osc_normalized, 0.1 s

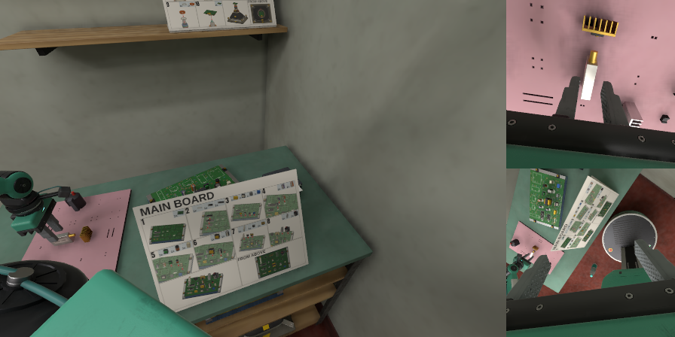R 459 75 1499, 8 18 -98, -4 -98 -19, 110. L 201 763 849, -1 0 -100, -73 -68 0, 28. Base. Camera 129 42 1443, 68 35 -65, 45 -89 0

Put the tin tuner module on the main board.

[0.000, 0.000, 0.000, 0.000, 0.000, 0.000, -1.00, 0.003, 0.005, -0.033, 0.000, 0.000, 0.000, 0.49, 0.000, 0.000, 0.000]
